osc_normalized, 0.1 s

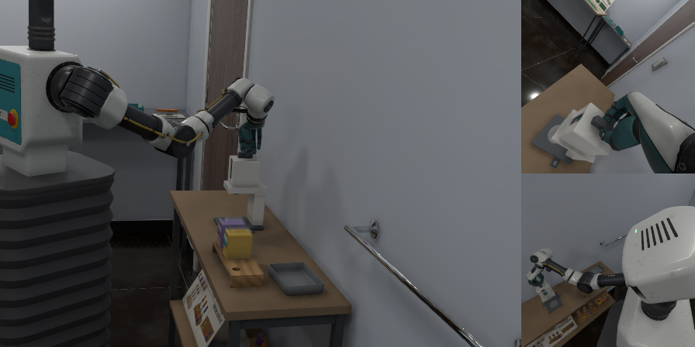R 662 -91 253, 10 -1 -99, 49 87 4, 11, tips 15 34 124, 21 60 125, 4 60 126, -12 54 122, -28 56 109. Base. Camera -830 -1552 751, 71 66 -26, 70 -71 8

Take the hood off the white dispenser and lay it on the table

[0.002, 0.001, 0.067, 0.000, 0.000, 0.000, 1.00, 0.000, 0.000, 0.000, 0.000, 0.000, 0.000, 0.000, 0.000, 0.000, 0.000, 0.000, 0.000, 0.000, 0.000, 0.000, 0.000, 0.000, 0.000]
